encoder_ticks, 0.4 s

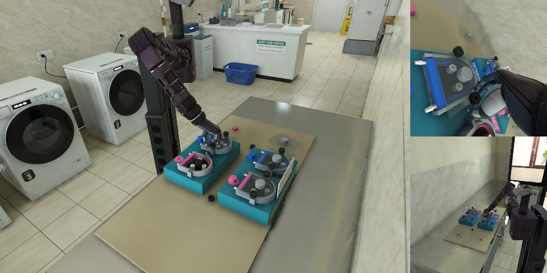R joints 16 122 -72 119 138 7 -50, 280 -490 116, 2 -21 -98, 99 10 0, 31, tips 13 17 104, 20 61 105, 6 61 105, -8 34 52, -18 33 47. Torso joints 740. Base. Camera 399 -1299 691, -15 82 -55, 99 15 -5
2235,3442,1233,3407,3614,2133,1485,31,13,17,104,20,61,105,6,61,105,-8,34,52,-18,33,47,740,0,0,2048

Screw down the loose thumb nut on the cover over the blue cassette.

2342,3421,1188,3370,3599,2032,1504,30,13,18,104,20,61,105,6,61,105,-8,34,56,-18,33,48,740,0,0,2048
